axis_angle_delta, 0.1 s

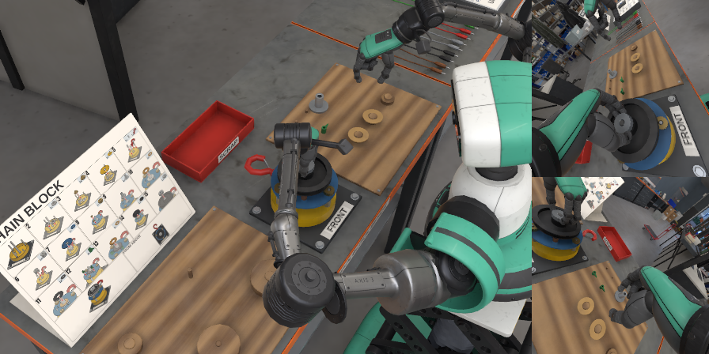R 423 -225 1089, 1 0 -100, 86 50 1, 23, tips 15 20 124, 16 73 126, 6 43 75, -10 40 66, -21 39 60. L 430 63 1037, -1 0 -100, -34 94 1, 33, tips 16 -21 124, 24 -68 126, 6 -69 126, -10 -41 57, -22 -42 52. Base. Camera 23 837 2048, 35 -53 -77, -83 -56 0

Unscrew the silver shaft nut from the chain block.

right position: 0.0 0.1 0.0; rotation: -0.75 -0.65 0.11 0.1; gripper: 2.3; thumb: 0.0 0.0 0.1; index: 0.0 0.0 0.0; middle: 0.0 0.0 0.0; ring: 0.0 0.0 0.1; little: 0.0 0.0 0.0
left position: 0.2 0.2 0.2; rotation: -0.01 -0.03 1.00 25.5; gripper: 1.8; thumb: 0.1 -1.6 -0.3; index: -0.2 1.2 -0.3; middle: 0.0 1.1 -0.4; ring: 0.0 -0.2 -0.1; little: 0.1 0.1 0.1
base: 0.0 0.0 0.0
